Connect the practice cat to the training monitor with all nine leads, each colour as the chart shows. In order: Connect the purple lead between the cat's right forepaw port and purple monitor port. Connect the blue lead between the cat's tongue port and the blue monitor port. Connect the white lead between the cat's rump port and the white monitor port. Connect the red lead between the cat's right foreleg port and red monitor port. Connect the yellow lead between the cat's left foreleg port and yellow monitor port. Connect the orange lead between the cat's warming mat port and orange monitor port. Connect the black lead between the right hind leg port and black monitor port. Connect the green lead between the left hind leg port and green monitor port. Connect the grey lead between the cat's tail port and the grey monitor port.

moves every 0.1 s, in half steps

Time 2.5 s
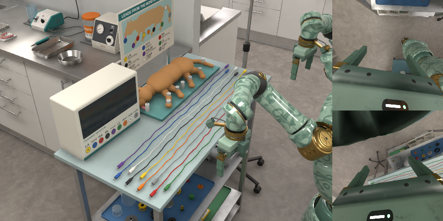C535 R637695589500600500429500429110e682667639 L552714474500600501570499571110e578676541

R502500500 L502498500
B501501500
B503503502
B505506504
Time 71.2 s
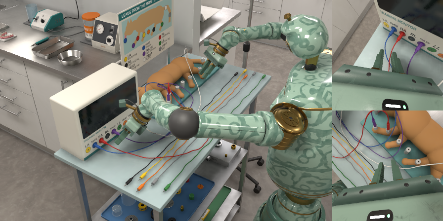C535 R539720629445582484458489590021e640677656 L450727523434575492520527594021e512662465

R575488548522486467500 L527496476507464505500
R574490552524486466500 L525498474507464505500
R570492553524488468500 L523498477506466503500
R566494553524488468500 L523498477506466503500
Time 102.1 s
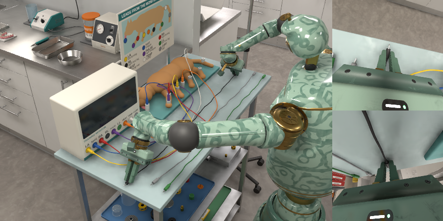C535 R590748682532581548417500555010e635667654 L462746489469583453416500554010e512670460

R500484498 L500486500
R500468498498500502500 L500472502498504500500
R497452492493502509500 L501464508498512500500
R492444487490506514500 L504466516498522498500
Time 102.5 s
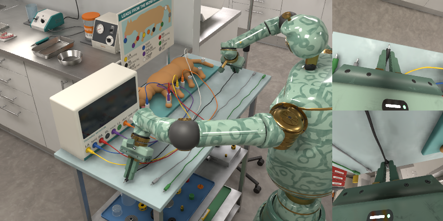C535 R590742681530583546417499556010e638664654 L462741490467583454418500558010e513667459

R487442482485508520500 L501470524496528499500
R483446480479510525500 L498474531496532499500
R481452478478512527500 L497478533496536499500
R479456479478512527500 L495482533498536498500
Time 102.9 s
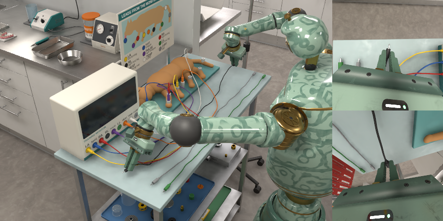C535 R586732678520592535421494561010e646661655 L462736495460582459431503573010e514663459

R477462477478512527500 L494486531498536500500
R477466477478510529500 L494488529498534500500
R475472477478512529500 L494490529496536499500
R475474477478512529500 L494490529496536499500
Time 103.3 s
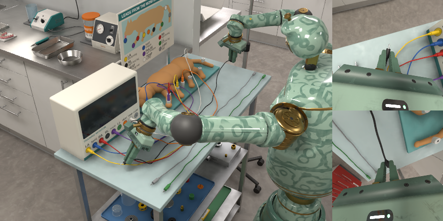C535 R581724672500599517430488570010e652662655 L460733503450581469455506589010e514662459

R472478476478512527500 L494492529498536498500
R470480476478510527500 L494492529498534498500
R470482476478510529500 L494492529498534500500
R468484476476512530500 L492494529498536500500
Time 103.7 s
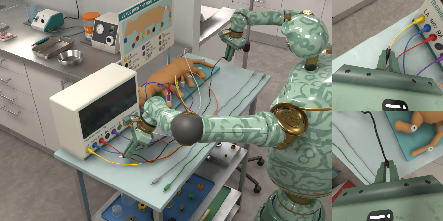C535 R574720667480598502438486578010e657666656 L459732509444580481480509598010e514661458

R468486476476512530500 L492494527498536498500
R464488477478510529500 L492494527496536499500
R464492477478510529500 L492496529498534500500
R462496477478512529500 L492496531498534500500
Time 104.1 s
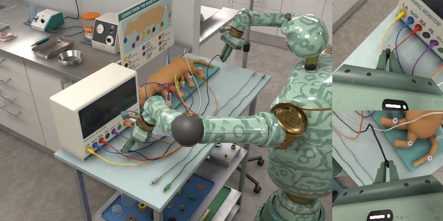C535 R567717663460591488448488585010e660670656 L457731515441580494506512599010e515662457

R460498477478512529500 L490496530498536498500
R457500478478510529500 L490496530496536499500
R455506478478510529500 L488496532498536498500
R453510482478512529500 L489498534498536498500
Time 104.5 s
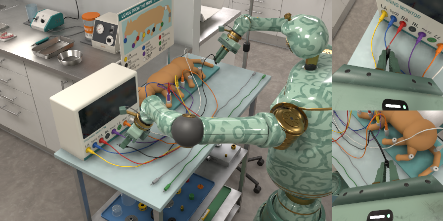C535 R558717659443580480456491590010e661675657 L455730521441581505528515595010e514662457

R450516487478512529500 L487498534498536500500
R444522490478512529500 L485500536498534500500
R441532496483508523500 L481500537498530498500
R444538506488506516500 L477502538498526498500
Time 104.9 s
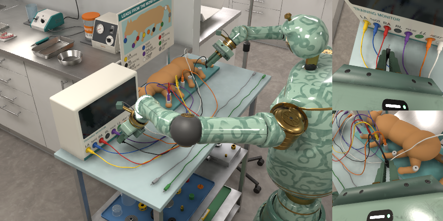C535 R547721656427563474466498594010e657682657 L451730528445581517551517584010e513664459

R457536510493504509500 L478504531498516500500
R473528508 L481502523
R486514504 L490500514
hold
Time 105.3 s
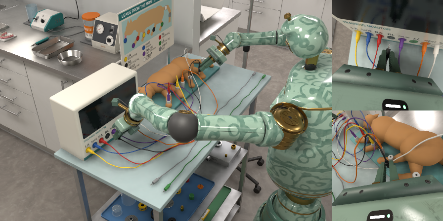C535 R539728658423558473468500595010e652687657 L447731535447582521559518579010e512665465

hold
hold
hold
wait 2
R481500497500500502500 L496506503
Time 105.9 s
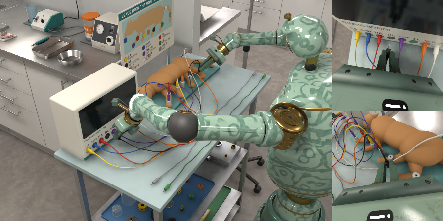C535 R539728658423558474468500595010e651687657 L447731535447582521559518579010e512665465

R463504493 L491516505502502500500
R453506493 L487522508
R454502492 L487518508
R469500494 L489510510
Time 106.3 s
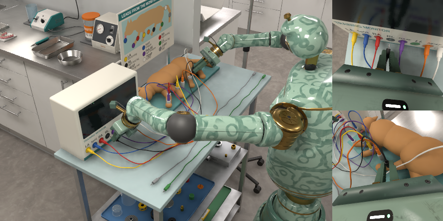C535 R530729657423558473467500594010e643688656 L444735536447582522560517578010e511668467

R486502498 L491504509
R496506501 L489500508
R498510500 L489500508
R500514498 L489500510
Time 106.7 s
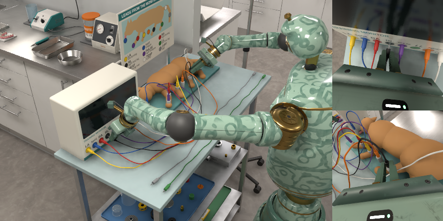C535 R528730657422557474468500595010e640689655 L442735538447582522560517578010e511669471

R502514498 L491498507
L495498505
L497498505502500502500
R502506500 L496498503
